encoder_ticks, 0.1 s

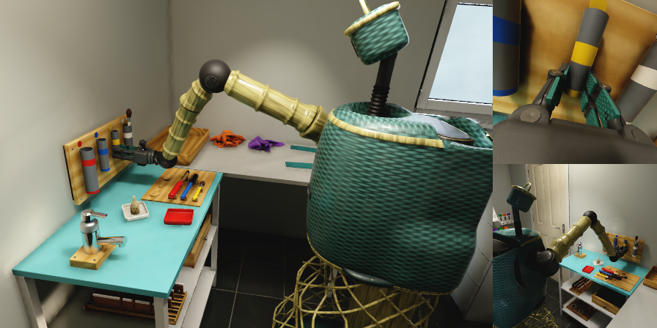R joints 116 -2 -17 91 -2 68 17, 1011 -368 179, 100 -6 5, -6 -100 0, 30. Torso joints 624. Base. Camera 380 900 731, 3 -91 -40, -100 -7 7
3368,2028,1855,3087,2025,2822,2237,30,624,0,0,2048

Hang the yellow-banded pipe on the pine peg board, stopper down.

3368,2028,1855,3087,2025,2822,2237,0,624,0,0,2048
